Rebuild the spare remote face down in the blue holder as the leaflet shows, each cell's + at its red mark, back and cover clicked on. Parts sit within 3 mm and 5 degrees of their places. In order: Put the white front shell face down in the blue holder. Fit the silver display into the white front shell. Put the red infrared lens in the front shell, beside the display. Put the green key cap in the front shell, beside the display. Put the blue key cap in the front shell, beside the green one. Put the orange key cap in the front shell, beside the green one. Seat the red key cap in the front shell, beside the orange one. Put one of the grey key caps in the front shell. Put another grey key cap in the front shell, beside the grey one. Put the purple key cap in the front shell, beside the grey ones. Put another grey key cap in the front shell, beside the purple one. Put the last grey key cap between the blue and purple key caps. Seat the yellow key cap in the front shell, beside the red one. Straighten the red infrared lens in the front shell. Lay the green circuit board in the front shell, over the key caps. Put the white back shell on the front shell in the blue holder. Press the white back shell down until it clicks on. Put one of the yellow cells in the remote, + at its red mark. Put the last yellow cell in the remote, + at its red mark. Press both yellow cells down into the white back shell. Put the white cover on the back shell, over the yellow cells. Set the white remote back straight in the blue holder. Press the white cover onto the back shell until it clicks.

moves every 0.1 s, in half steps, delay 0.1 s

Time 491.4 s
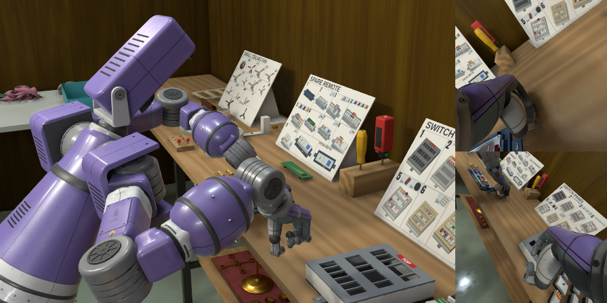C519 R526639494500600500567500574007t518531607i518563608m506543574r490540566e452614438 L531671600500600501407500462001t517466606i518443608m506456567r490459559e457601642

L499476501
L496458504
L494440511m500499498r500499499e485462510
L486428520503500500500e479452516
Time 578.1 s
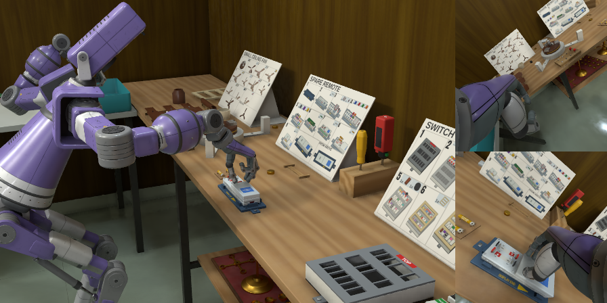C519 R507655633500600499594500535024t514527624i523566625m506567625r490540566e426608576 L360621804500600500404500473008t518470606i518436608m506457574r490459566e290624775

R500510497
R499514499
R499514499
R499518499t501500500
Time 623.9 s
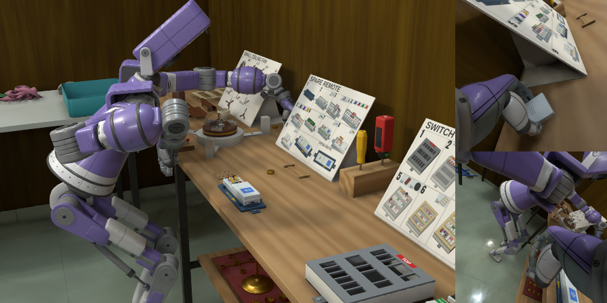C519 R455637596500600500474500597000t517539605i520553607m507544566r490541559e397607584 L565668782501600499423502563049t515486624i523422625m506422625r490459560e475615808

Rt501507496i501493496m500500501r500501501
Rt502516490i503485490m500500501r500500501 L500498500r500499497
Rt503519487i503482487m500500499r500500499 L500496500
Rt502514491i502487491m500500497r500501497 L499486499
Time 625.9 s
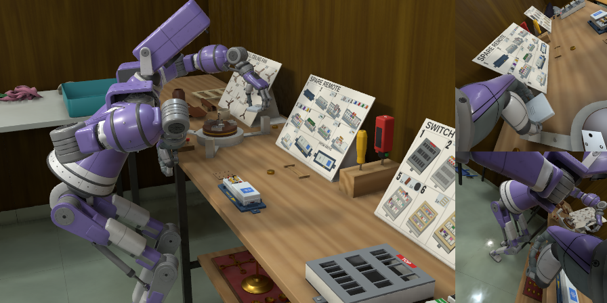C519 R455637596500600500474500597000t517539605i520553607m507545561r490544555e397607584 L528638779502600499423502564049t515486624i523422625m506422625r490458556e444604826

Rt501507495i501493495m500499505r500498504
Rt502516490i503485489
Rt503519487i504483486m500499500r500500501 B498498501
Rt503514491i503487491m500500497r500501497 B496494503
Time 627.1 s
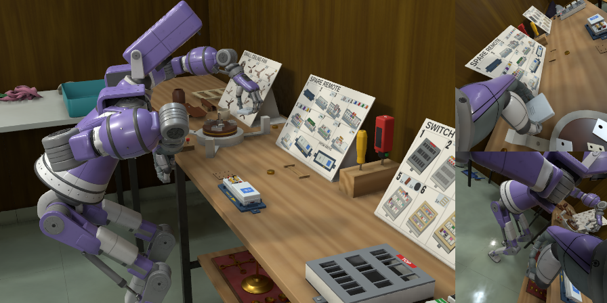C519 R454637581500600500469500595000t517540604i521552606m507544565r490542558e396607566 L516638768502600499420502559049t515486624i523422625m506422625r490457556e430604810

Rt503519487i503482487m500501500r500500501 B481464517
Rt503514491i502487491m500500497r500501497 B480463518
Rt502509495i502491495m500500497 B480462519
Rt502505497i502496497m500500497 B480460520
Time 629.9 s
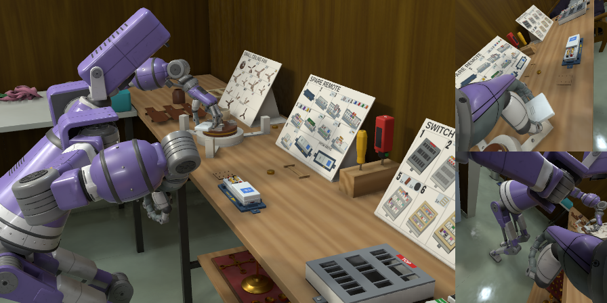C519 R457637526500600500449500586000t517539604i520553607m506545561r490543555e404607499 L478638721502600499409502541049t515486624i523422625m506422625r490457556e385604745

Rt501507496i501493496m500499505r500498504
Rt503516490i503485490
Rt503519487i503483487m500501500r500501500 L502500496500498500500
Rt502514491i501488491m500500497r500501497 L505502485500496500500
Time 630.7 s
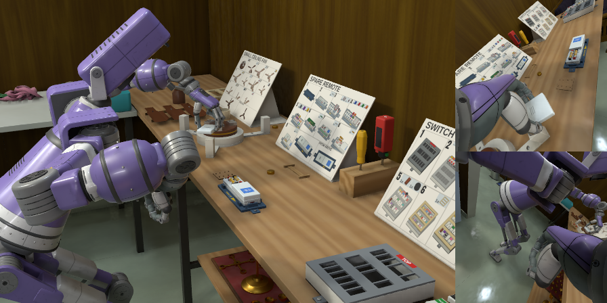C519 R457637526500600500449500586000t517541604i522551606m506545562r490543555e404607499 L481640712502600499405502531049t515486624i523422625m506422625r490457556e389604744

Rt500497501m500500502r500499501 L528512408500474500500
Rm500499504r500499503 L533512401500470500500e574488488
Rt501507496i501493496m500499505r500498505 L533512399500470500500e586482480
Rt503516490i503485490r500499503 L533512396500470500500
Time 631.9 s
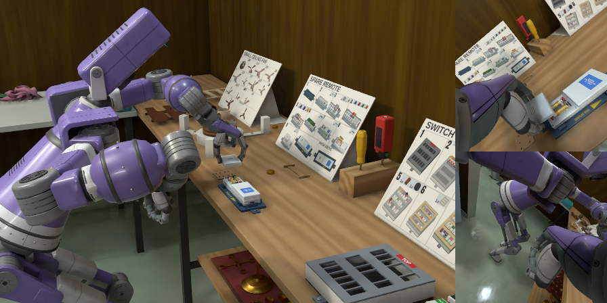C519 R457637526500600500449500586000t517539604i520553607m507545561r490543555e404607499 L500650653501600501404501472049t515486624i523422625m506422625r490457556e444601715

Rt501507496i501493496m500499506r500498504 L514528456500488500500e536514453
Rt502516490i503485490m500500503 L507524472500492500500e520510472
Rt503519487i503483487m500501500r500500501 L505516485e511510485
Rt503514491i502487491m500500497r500501497 L503508495e505508493
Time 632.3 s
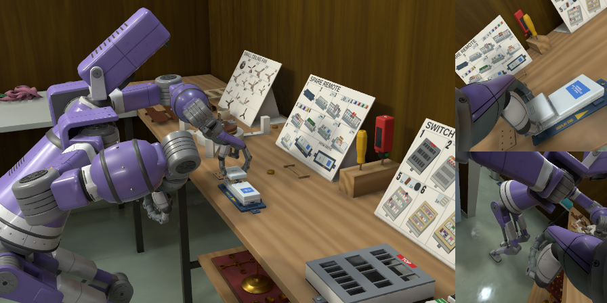C519 R457637526500600500449500586000t517541603i520551605m507545566r490542559e404607499 L502655646501600501406501465049t515486624i523422625m506422625r490457556e449603707

Rt502509495i502491495m500500497r500501497 Le500502500
Rt502505497i502495497m500500497
Rt501500500i501500500m500501497r500501498 L499500501t500486498i500506500m500507499
Rt501497501i500503501 L497502500499500499500
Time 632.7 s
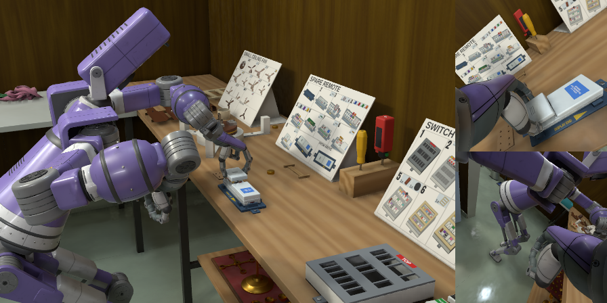C519 R457637526500600500449500586000t517541604i522551606m507545562r490543555e404607499 L502655646501600501406501466049t515486624i523422625m506422625r490457556e449604707

Rt500497501m500500502r500500501 L494506502
Rm500499504r500499503 L494510502
Rt501507496i501493496m500499505r500498504 L496512501
Rt503516490i503485490r500499503 L499512499
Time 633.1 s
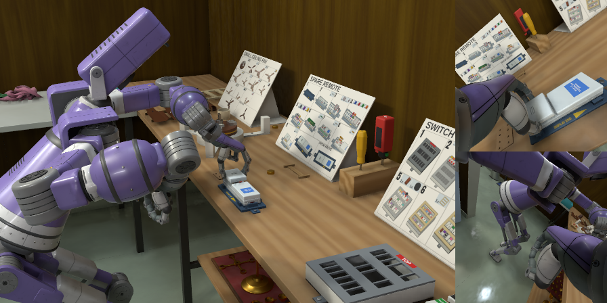C519 R457637526500600500449500586000t518539604i521552606m507544565r490542558e404607499 L501657646502600500406502465049t515486624i524421626m506421625r490457556e449605708

Rt503519487i503483487m499500500r500501500 L500510497
Rt502514491i501488491m500500497r500501497 L500506494
Rt502510494i502492494 L500506494
Rt502505497i502496497m500500497r500501498
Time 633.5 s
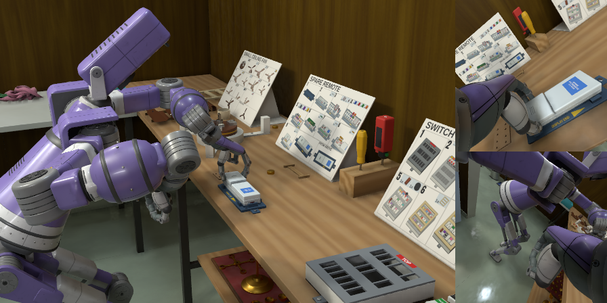C519 R457637526500600500449500586000t517541603i520551606m506544563r490543556e404607499 L501658645502600500406502466049t515486624i524421626m506421625r490457556e449606707

Rt501500500i501500500m500501497r500501498 L503506500
Rt501497501i500503501m500501498
Rt500497501m500500502r500499501 L501506501
Rm500499504r500499503 L501506501
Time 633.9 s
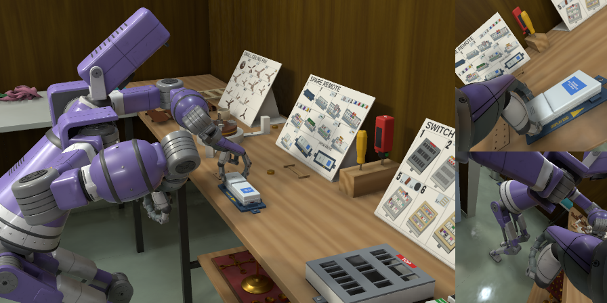C519 R457637526500600500449500586000t517539604i520553607m506545561r490543555e404607499 L502659645502600500406502466049t514486624i524422626m506422625r490457556e449606707

Rt501507496i501493496m500499505r500498505 L501506501
Rt503516490i503485490r500499503
Rt503519487i503483487m500501500r500500501 L500508500
Rt503514492i502488492m500500497r500501497
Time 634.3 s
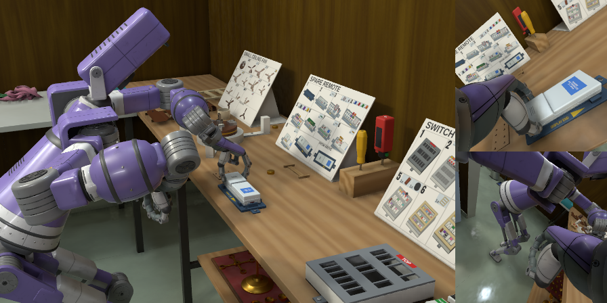C519 R457637526500600500449500586000t517541603i520551605m506544566r490542559e404607499 L502659645502600500406502466049t514487624i524422626m506422625r490457556e449606707

Rt502509495i502491495m500500497
Rt502505497i502495497m500500497
Rt501500500i501500500m500501497r500501498 L501504501
Rt500497501i499503501m500501498 Lt502485498
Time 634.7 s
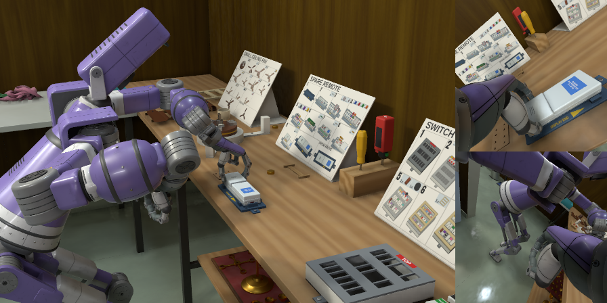C519 R457637526500600500449500586000t517541604i522551606m506545562r490543556e404607499 L502659645502600500406502466049t514487624i524422626m506422625r490457556e449606707

Rt500497501i498503501m500500502r500500501 L500502500
Rm500499504r500499503 L499500501500496500500
Rt501507496i501493496m500499505r500498504 L500498500500492500500
Rt502516490i503485490 L500498500500490500500
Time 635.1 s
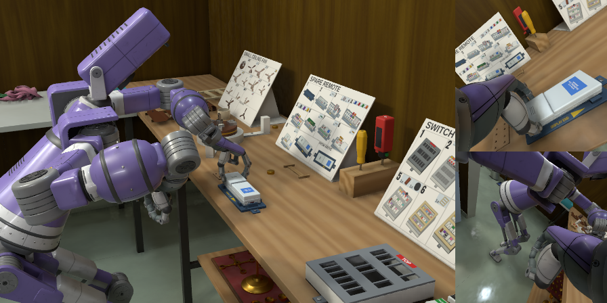C519 R457637526500600500449500586000t518539604i520552606m506544565r490542558e404607499 L502659645502600500407502463049t515486624i524422626m506422625r490457556e450606706

Rt503519487i503483487m500501500r500501500 L500498500500486500500
Rt503514491i503488491m500500497r500501497 L500498500500482500500
Rt502509495i502491495m500500497 L500498500501478501500
Rt502505497i502496497m500500497r500501498 L501498499500478500500e511494479
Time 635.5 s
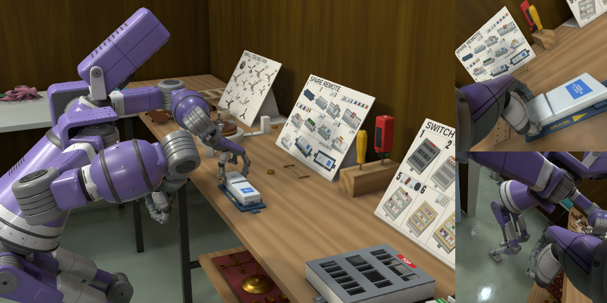C519 R457637526500600500449500586000t517541603i519551606m506544564r490543556e404607499 L501659645502600501412502452049t514486624i524422626m506422625r490457556e451607704

Rt501500500i501500500m500501497r500501498 L501498499500478500500t504486498i499506499
Rt500497501i500503501 L501498499500478500500
Rm500500502r500500501 L500500497500478500500
Rm500499504r500499503 L502500496500478500500t507486498e511496477
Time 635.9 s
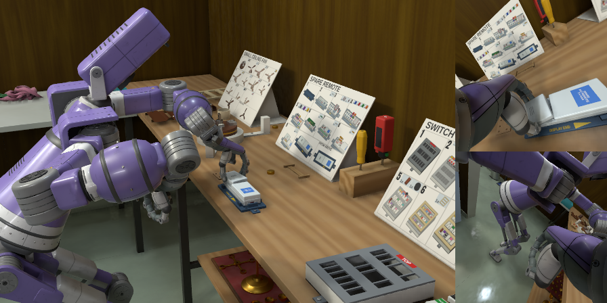C519 R457637526500600500449500586000t517539604i520553607m506545561r490543555e404607499 L501658646501600501421502439049t512486624i523422625m506421626r490457556e453606700

Rt501507496i501493496m500499505r500498504 L502500496500478500500e510482478
Rt503516490i503485490 L502498496500478500500e508476479
Rt503519487i503483487m500501500r500500501 L500498497500478500500
Rt503514491i502488491m500500497r500501497 L500500500500476500500t507486499m499510498e509482476
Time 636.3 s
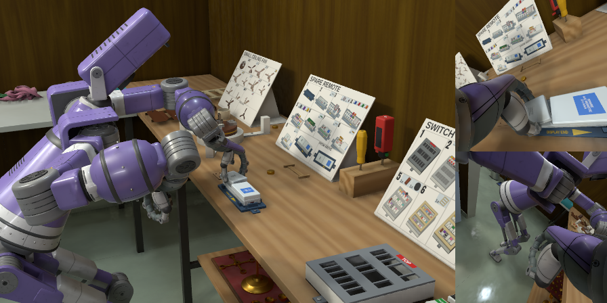C519 R457637526500600500449500586000t517541603i520551605m506544566r490542559e404607499 L502658645501600501430502428050t513486624i524423625m507419626r490457556e455603696

Rt502509495i502491495m500500497r500501497 L500500500500476500500e507470475
Rt502505497i502495497m500500497 L500498500500476500500e506468476
Rt501500500i501500500m500501497r500501498 L499500499500476500500e506476476
Rt501497501i500503501 L497500500500476500500t512485499m498510498e506482476
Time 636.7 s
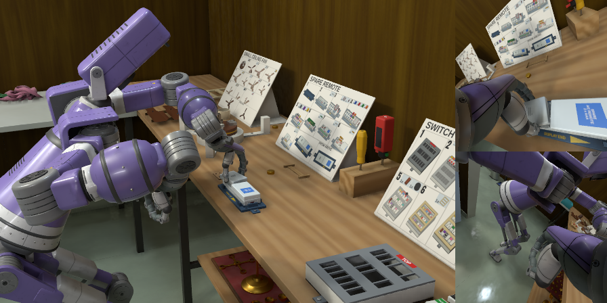C519 R457637526500600500449500586000t517541604i522551606m507545562r490543555e404607499 L502658645501600502442502419050t509486624i524423625m508418626r490457556e456598691

Rt500497501m500500502r500500501 L497500500500474500500e504480478
Rm500499504r500499503 L499500501500472500500
Rt501507496i501493496m500499505r500498505 L499500499500474500500e506490476
Rt503516490i503485490r500499503 L500500500499474501500i498504500m496513498
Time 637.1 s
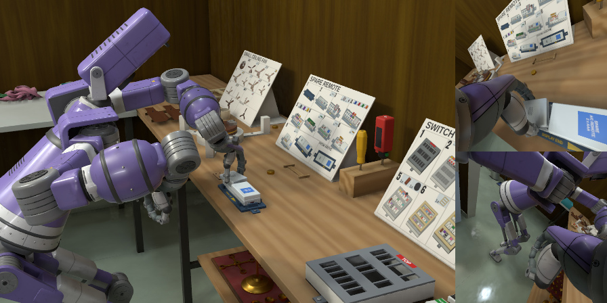C519 R457637526500600500449500586000t517539604i521552606m507544565r490542558e404607499 L502658645501600502454502411052t506486624i524423625m509416626r490457556e457595687

Rt503519487i502483487m500500501r500500501 L497500500499472501500
Rt502514492i501488492m500500497r500501497 L497500500500472500500e508520482
Rt502509495i502491495 L496500501501470501500
Rt502505497i502496497 L494500502500470503500
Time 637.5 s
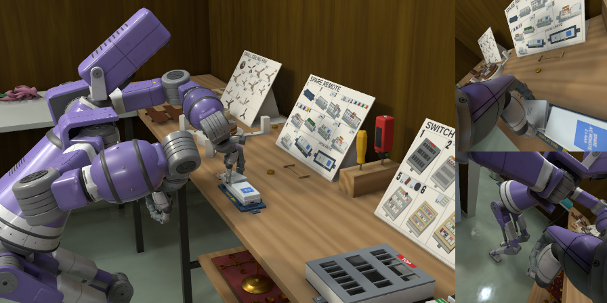C519 R457637526500600500449500586000t516541604i519551606m507544564r490543557e404607499 L502658645501600502468502405054t504487623i524423626m510414627r490457556e458597684

Rt501500500i501500500m500501497r500501498 L496500501499470501500
Rt501497501i500503501m500501498r500501498 L496500501500470500500
Rt500497501m500500501r500500501 L494502502501470501500m493517497
Rm500499504r500499503 L491502502500468503500
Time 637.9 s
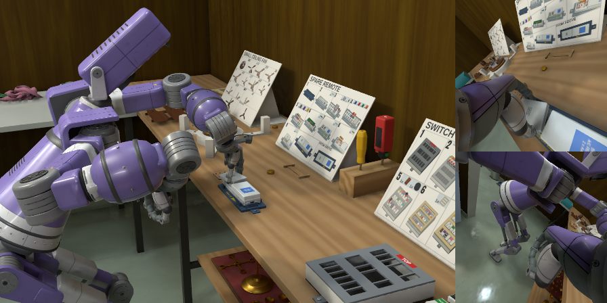C519 R458637526500600500449500586000t517539604i520553607m507545562r490543555e404607499 L503658645501600502481502402055t500488623i524423626m512412626r490457556e459598682

Rt501507496i501493496m500499505r500498504 L491500502500466503500
Rt503516490i503485490 L491500502499466501500
Rt503519487i503483487m500501500r499500500 L490500504499466501500
Rt503514491i502488491m500500497r500501497 L490502504500464503500e503500482
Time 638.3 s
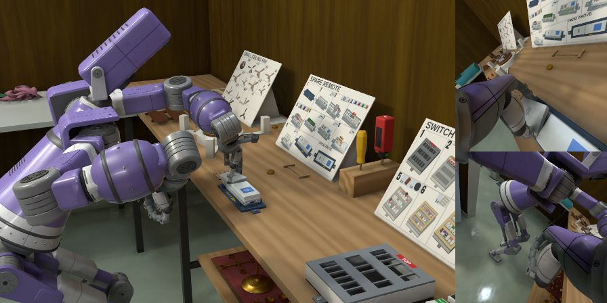C519 R458637526500600500449500586000t516541603i520551606m507544566r490542558e404607499 L503658645501600502495502400055t495488622i525424626m515412626r490457556e459600679

Rt502509494i502491494m500500497 L489502502500462503500t520484501i498505499m492517498e503498479
Rt502505497i502495497m500500497 L490500501499462501500e504498478
Rt501500500i501500500m500501497r500501498 L490502501497462503500e504502480
Rt500497501i499503501 L493508495496466504500t511484500i498507499e503504482
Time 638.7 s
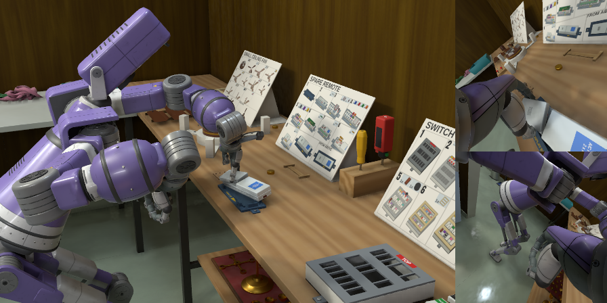C519 R457637526500600500449500586000t517541604i522551606m507545562r490543555e404607499 L502657647501600503514503401059t506489624i525420625m512409626r490457556e459597676

Rt500497501i498503502m500500501r500500501 L494512490496470504500t509484499i498508499e501504483
Rm500499504r500499503 L492514488496472501500e502508485
Rt501507496i501493496m500499505r500498505 L492516488496474501500e502506485
Rt503516490i503485489r500499503 L494516487494476502500e502506485
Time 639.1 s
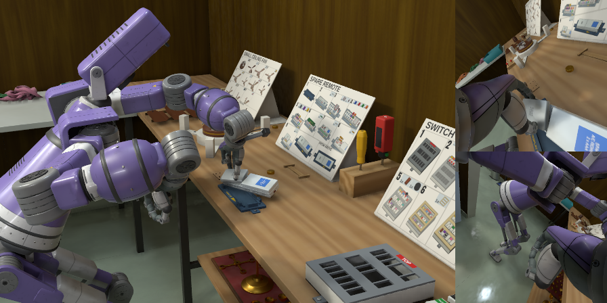C519 R457637526500600500449500586000t517539604i521552607m507544565r490542557e404607499 L502656647501600504531504405052t508482623i525421625m512409626r490457556e460597673

Rt503519487i503483486m500501500r500501500 L492516485494476502500e501508489
Rt503514491i503487491m500500497r500501497 L493516483493476501500e502508487
Rt502510495i502491495m500500497 L493516483491474502500e501508489
Rt502505497i502496497m500500497r500501498 L494518481490474501500e504508486
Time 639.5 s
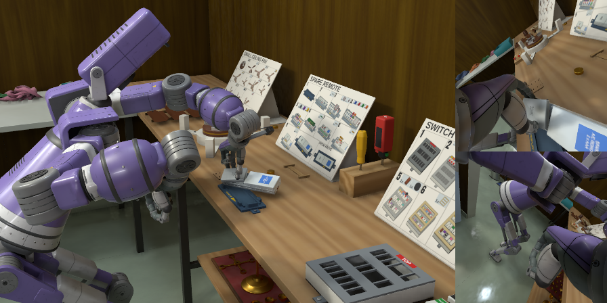C519 R457637526500600500449500586000t517541604i519551606m507544563r490543556e404607499 L502656648500600505545505411052t509481624i526419625m512408626r490457556e460596670

Rt501500500i501500500m500501497r500501498 L493518480490474501500e501508492
Rt501497501i500503501m500501498 L493518480490476501500e502510493
Rt500497501m500500502r500499501 L493520477490476501500e501506489
Rm500499504r500499503e500502500 L493522477489474499500e500494484
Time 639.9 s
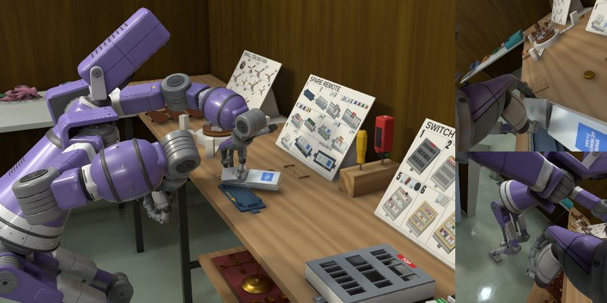C519 R457637526500600500449500586000t517539604i520553607m507545561r490543555e404607499 L502656649498600506558506419053t511481624i527418625m513407626r490457556e460596667

Rt501507496i501493496m500499505r500498504e500504500 L493522474489474499500e496480477
Rt503516490i503485489r500499503 L493522474489474499500e495480473
Rt503519487i503483486m500500501r500500501 L493526474489474499500t503502500i496506500m492519498e496488474
Rt503514491i502488491m500500497r500501497 L501502499500506500500t502504501m492518499r500501502e504506507
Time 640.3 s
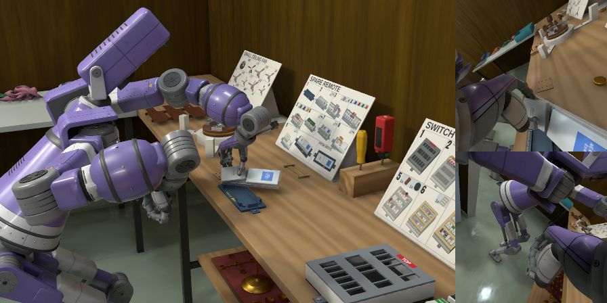C519 R457637526500600500449500586000t517541603i520551605m507544566r490542559e404607499 L502654649498600506570506429044t513475623i526422624m515408625r490457556e459590661

Rt502510495i502491495r500501497
Rt502505498i502496498 Lr500501503
Rt501500500i501500500m500501497r500501498 Lt501497500i500503500m499507499r500501502
Rt501497501i500503501m500501498 L500500500496496498500t501495499i500504500m500505499
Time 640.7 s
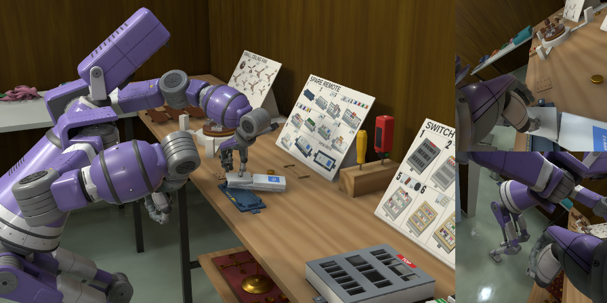C519 R457637526500600500449500586000t517541604i521551606m507544562r490543555e404607499 L502655648498600507565506424037t515478624i523426625m506426625r490458559e459592663

Rt500497501m500500501r500500501 L500500500499498499500t501493499i500505500m500505499r500500499
Rm500499504r500499503 L500500500500500500500t499503501i501499501m500499501r500501504
Rt501506497i501494497m500499505r500498504 Lt499500501i501503500m500503501r500501507
Rt502515491i503486491r500499503 Lt499499501i500503500m500503501
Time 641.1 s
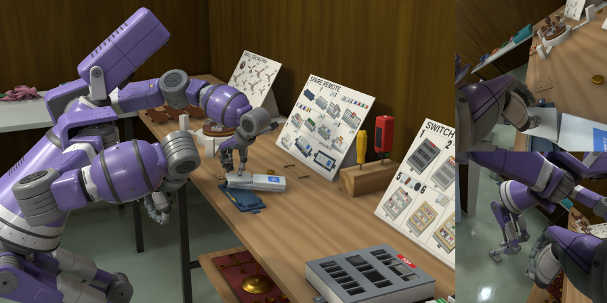C519 R457637526500600500449500586000t518539604i520553606m507544565r490542557e404607499 L502655648498600506566506425032t515476624i524429625m507429625r490459563e459592663

Rt503520487i503482487m500501500r500500501 Lt500496500i500504500
Rt503514491i503487491m500500497r500501497 Lt500496500i500504500m500505500
Rt502510494i503491494m500500497r500501497 Lt500496500i500504500m500505500
Rt502505497i502495497m500500497 Li500504500m500505500
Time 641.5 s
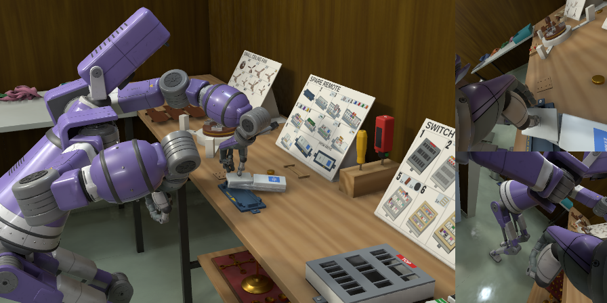C519 R457637526500600500449500586000t517541604i519551606m507544564r490543556e404607499 L502655648498600506566506425021t515471624i524435625m507435625r490459566e459592663

Rt501500499i501500499m500501497r500501498 Lt500497500i500504500m500505500
Rt500496501i500503501r500501498 Lt500496500i500504500m500505500
Rm500500501r500500501 Lt500496500i500504500m500505500
Rt500498501m500499504r500499503 Lt500496500i500504500m500505500
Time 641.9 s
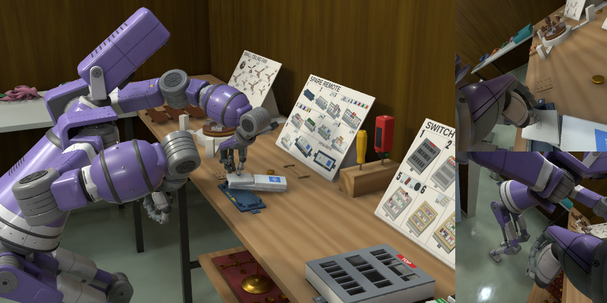C519 R457637526500600500449500586000t517538604i520553607m507545561r490543555e404607499 L502655648498600506566506425012t515467624i524439625m507440626r490459566e459592663

Rt501507496i501494496m500499505r500498504 Lt500496500i500504500m500506500
Rt503516490i503486490 Lt500496500i500504500m500506500
Rt503519487i503482487m500500501r500500501 Lt500496500i500504500m500506499
Rt503514491i503487491m500500497r500501497 Lt500496500i500504500
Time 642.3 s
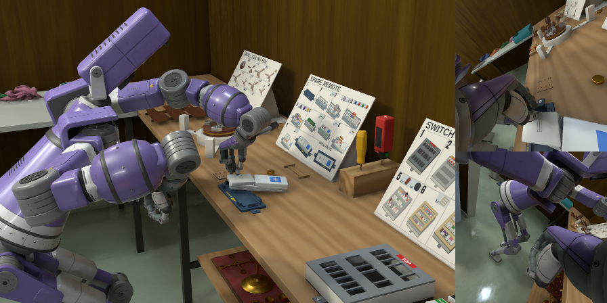C519 R457637526500600500449500586000t517541603i520551605m507544566r490542559e404607499 L502655648498600506566506425001t515462624i524444625m507447626r490459566e459592663

Rt502510494i502491494r500501497 Lt500496500i500505500
Rt502505497i502495497 Lt500496500
Rt501500500i501500500m500501497r500501498 Lt500496498i499501499m499503499r500500499
Rt500497501i499503501 Lt500494497i499501498m499504498r500500497
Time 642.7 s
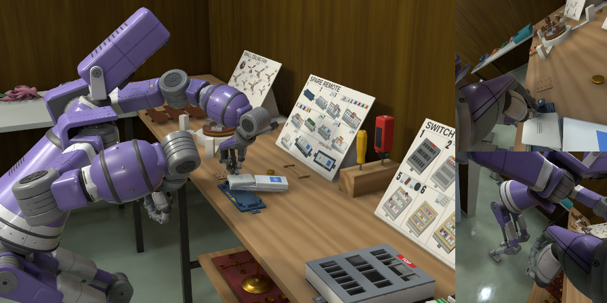C519 R457637526500600500449500586000t518541604i522551606m507544562r490543555e404607499 L502655648498600506566506425000t515459624i524448625m507449625r490459566e459592663

Ri498503502m500501501r500500501 Lt500494498i499502499m499504499
Rm500500504r500499503 Lt500494499m500504499r500500497
Rt501506497i501494497m500499505r500498505 Lt501492498i499504499m500504498r500500497
Rt503515491i503486490r500499503 Lt501491497i499504499m500505498
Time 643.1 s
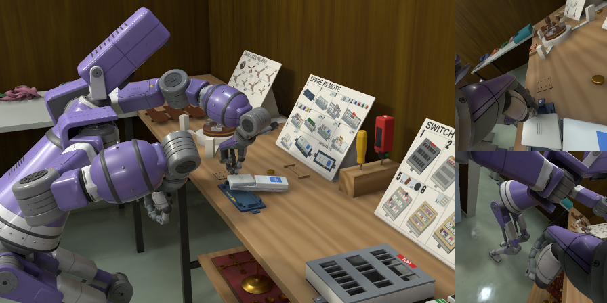C519 R457637526500600500449500586000t517539604i521552607m507545565r490542558e404607499 L502655648498600506566506425000t515458624i523448625m506450625r490459562e459592663

Rt503519487i503482486m500500501r500500501 Lt501490496i499505498m499505497r500500497
Rt503515490i503486490m500500497r500501497 Lt501489496m499506497r500499497
Rt502511493i503490493 Lt501490496m499505497
Rt502506496i502495496m500500497 Lt500498499i500501500m500501499r500499497
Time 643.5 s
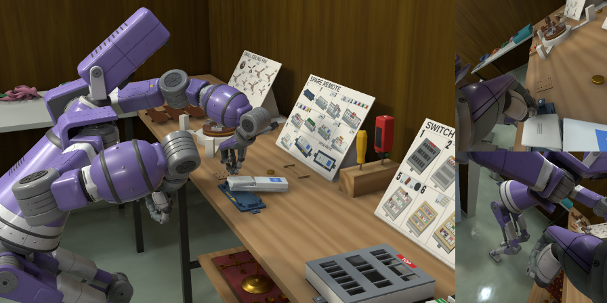C519 R457637526500600500449500586000t517541604i519551606m507544564r490543557e404607499 L502655648498600506566506425000t515457624i523449625m506451625r490458558e459592663

Rt501501499i501499499m500501497r500501498 Lr500499498
Rt500497501i500503501r500501498 L500496500t500503501i500496501m501495501r500499500
Rm500501501r500501500 L500490500t500519502i503482502m501482502r500501505
Ri499502501m500499504r500499503 L504486499500504500500t500533501i501468501m501472501r500502508e500502503
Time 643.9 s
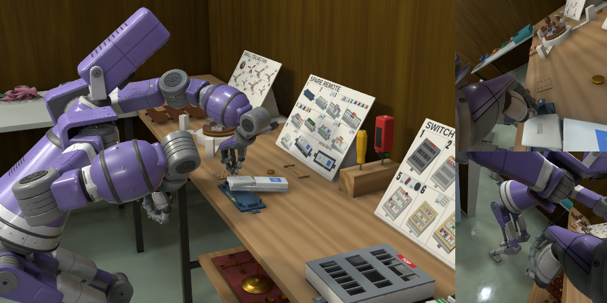C519 R457637526500600500449500586000t518539604i521553607m507545561r490544555e404607499 L502654648498600506566506425004t515462625i524443626m506444626r490458558e459592663

Rt500505498i500495498m500499505r500498504 L511484498500510497500t500533500i500474500m500471500r500502507
Rt502514492i502487492 L520490496500518497500i498480498m500478499r500501505
Rt503520487i503482486m500500501r500500501 L529496493500526494500r500500502e499504493
Rt503516490i503486490m500500497r500501498 L533504492499532493500e501512501
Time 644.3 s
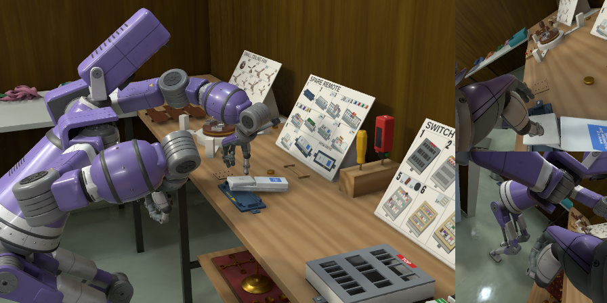C519 R457637526500600500449500586000t517541604i519551606m507544566r490542558e404608499 L506652647501600506556504417066t515494625i524413626m507413626r490460566e459592662

Rt503511493i503490493 L536508492499536490500e505512503
Rt502506496i502494496r500501498e500500500 L539508492499536490500e503510503
Rt501501499i501498499m500501497r500501498e500500500 L537510491498536491500e502512506
Rt500497501i499503501r500501498 L537508491498536491500e502512509
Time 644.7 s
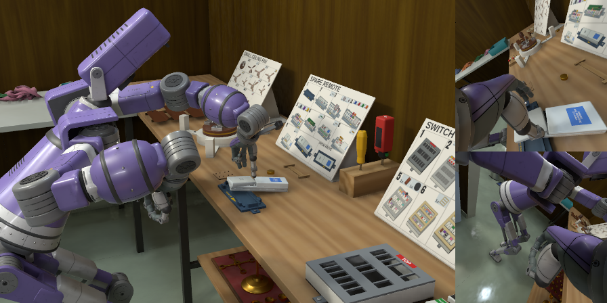C519 R457637526500600500449500586000t518541604i523551606m507545562r490543556e404608499 L514653646509600504533501406069t515495625i524411625m507412626r490460566e460595663

Rm500501500r500500499 L536510492498534491500e504512510
Rm500499504r500499503 L532510493498530494500e504516510
Rt501505497i501495497m500499506r500498504 L523512496499522496500e501516513
Rt502514492i503487491 L513510499499512496500e501512513
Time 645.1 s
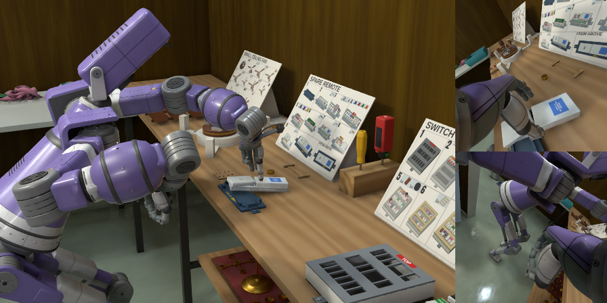C519 R457637526500600500449500586000t518539604i520553606m507544565r490542557e404608499 L521655644513599500513499401069t515495625i524411625m507412626r490460566e460598665

Rt503519487i504482486m500500501r500500501 L506510500e501510507
Rt503515490i503486490m500500497r500501498 Le501512504
Rt502511494i503490494
Rt502506496i502494496m500500497r500501498 L500500500
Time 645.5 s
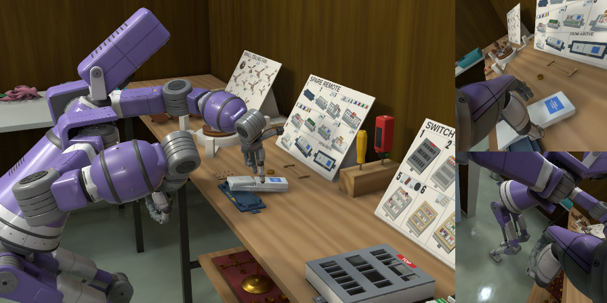C519 R457637526500600500449500586000t517541604i519551606m507544564r490543557e404608499 L521657644514599500511498401069t515495625i524411625m507412626r490460566e460600666

Rt501501499i501498499m500500497r500501498
Rt500497501i499503501r500501498
Rt499497501m500501500r500499500 L500504500
Ri499502501m500500503r500499502 L500510500
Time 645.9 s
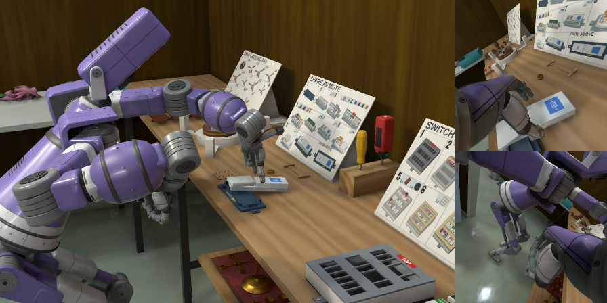C519 R457637526500600500449500586000t518539604i520553607m507544561r490544555e404608499 L521657644514599500511498401069t515495625i524411625m507412626r490460566e460600666

Rt501505498i501495498m500500505r500498504 L499518499
Rt502514492i503487492 L499526499e500524506
Rt503520487i503482486m500500501r500500501 L497526500e501528507
Rt503515490i503486489m500500497r500501498 L499518501e500520506
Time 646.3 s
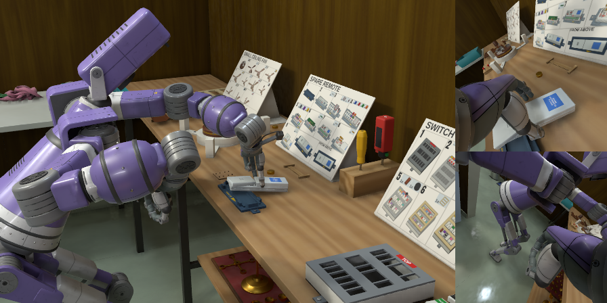C519 R457637526500600500449500586000t517541604i519551606m507544566r490542559e404608499 L521662644514599499511498401069t515495625i524411625m507412626r490460566e461604667

Rt502511493i503490493 L500510500e499510501
Rt502506496i502494496r500501498 Le499508501
Rt501501499i501498499m500501497r500501498 L500502500
Rt500497501i499502501r500501498
